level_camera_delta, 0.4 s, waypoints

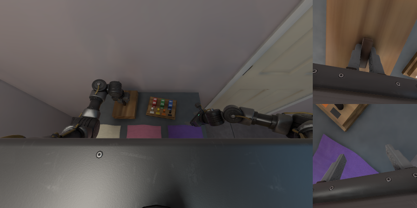R 239 732 262, -30 90 30, 71 0 71, 88. L -240 747 404, 0 99 14, 100 0 -2, 18. Base. Head 0 63. Camera 1620, 0 89 45, 100 0 0

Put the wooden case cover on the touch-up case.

R500500501 L504446500499503500482 B500500500
